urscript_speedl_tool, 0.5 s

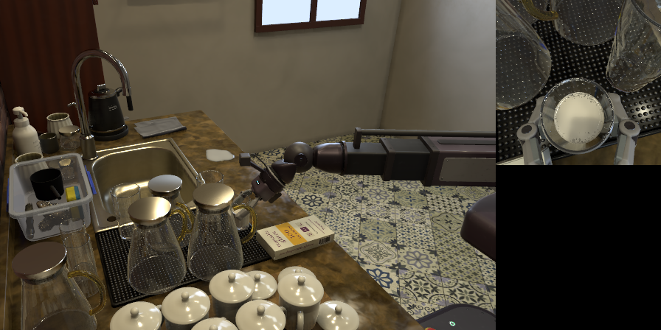R -19 580 845, -74 64 -18, -23 0 97, 45. Camera 1454, 1 48 88, 100 -1 0

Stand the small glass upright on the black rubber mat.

speedl(in_tool([-0.019, 0.000, 0.018, 0.00, 0.00, 0.00]), a=5)
rq_move(110)
